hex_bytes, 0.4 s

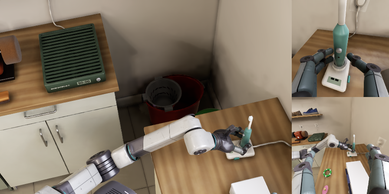R 238 1119 429, -15 21 97, 99 3 15, 126, tips 0 -75 146, 12 74 147, -12 74 147. L 307 1356 769, 80 51 31, 36 1 -93, 33, tips 0 25 145, 12 -26 147, -12 -25 147. Camera 1442, -4 81 59, 100 5 0

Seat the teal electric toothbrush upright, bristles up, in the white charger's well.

8008008008008008000008008008008008008008008008008038007B48008008009FA8008458018007C78018007C5801
